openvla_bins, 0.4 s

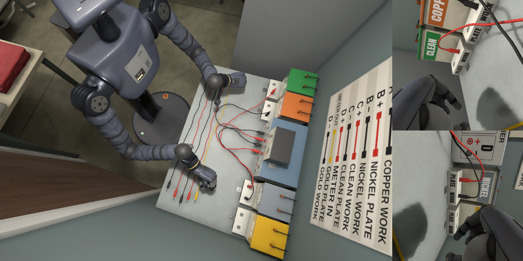R 54 267 856, 2 93 37, 100 2 -9, 11, tips 15 28 125, 15 65 126, 6 43 74, -10 40 66, -21 39 60. L 228 -264 998, 22 -36 91, -97 -12 19, 12, tips 15 -28 124, 15 -66 125, 7 -44 74, -10 -40 66, -21 -39 60. Base. Camera 975, -5 -26 -97

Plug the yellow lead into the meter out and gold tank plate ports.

100 147 143 128 133 164 30 128 128 128 128 128 128 128 128 128 128 128 128 128 128 128 115 112 147 176 128 143 31 128 128 128 128 128 128 128 128 128 128 128 128 128 128 128 128 128 128
